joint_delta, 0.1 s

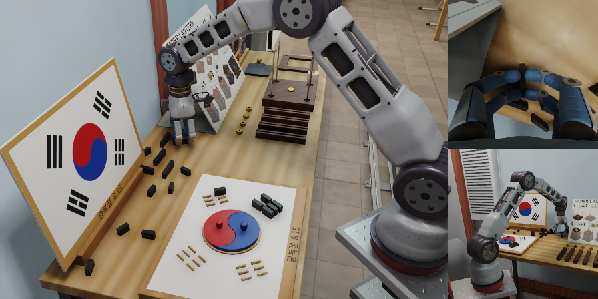R joints 63 41 84 0 56 -138, 613 -568 13, 0 0 -100, 25 97 0, 5, tips 18 -11 130, 18 10 131, -18 10 131, -18 -11 131. Torso joints 248. Base. Camera 1004 362 666, -41 -72 -57, -87 49 0

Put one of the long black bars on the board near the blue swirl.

R500499499500502500496t500503499i500495497m500495497r500505497 B500500500
